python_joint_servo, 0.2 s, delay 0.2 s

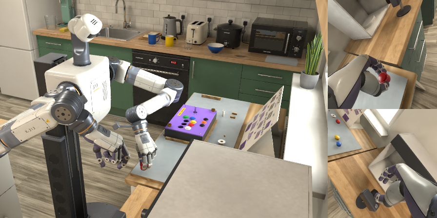R joints 98 95 -67 105 103 -84 -8, 421 -481 317, 0 0 -100, 94 35 0, 35, tips 15 22 124, 23 72 126, 6 72 125, -10 41 66, -21 39 60. L joints 74 10 -93 116 40 -75 65, 388 -130 57, 0 0 -100, -71 71 0, 22, tips 15 -28 124, 23 -66 125, 6 -65 125, -10 -40 60, -21 -40 54. Torso joints 702. Camera 796 -1181 897, -26 85 -45, 95 31 2
right.servo_j([1.710, 1.666, -1.161, 1.832, 1.802, -1.464, -0.135])
right.gripper.move(0.035)
right.move_thumb(0.015, 0.022, 0.124)
right.move_index(0.023, 0.072, 0.126)
right.move_middle(0.006, 0.072, 0.125)
right.move_ring(-0.010, 0.041, 0.066)
right.move_little(-0.021, 0.039, 0.060)
left.servo_j([1.284, 0.183, -1.616, 2.033, 0.694, -1.311, 1.133])
left.gripper.move(0.022)
left.move_thumb(0.015, -0.028, 0.124)
left.move_index(0.023, -0.066, 0.125)
left.move_middle(0.006, -0.065, 0.125)
left.move_ring(-0.010, -0.040, 0.060)
left.move_little(-0.021, -0.040, 0.054)
torso.move(0.702)

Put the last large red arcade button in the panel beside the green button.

right.servo_j([1.710, 1.666, -1.160, 1.831, 1.803, -1.465, -0.136])
right.move_thumb(0.016, 0.021, 0.125)
right.move_index(0.024, 0.073, 0.126)
right.move_ring(-0.010, 0.041, 0.065)
left.servo_j([1.345, 0.509, -1.581, 2.219, 0.803, -1.213, 1.000])
left.gripper.move(0.008)
left.move_thumb(0.017, -0.045, 0.119)
left.move_index(0.022, -0.057, 0.122)
left.move_middle(0.005, -0.056, 0.121)
left.move_ring(-0.010, -0.041, 0.057)
left.move_little(-0.021, -0.041, 0.052)
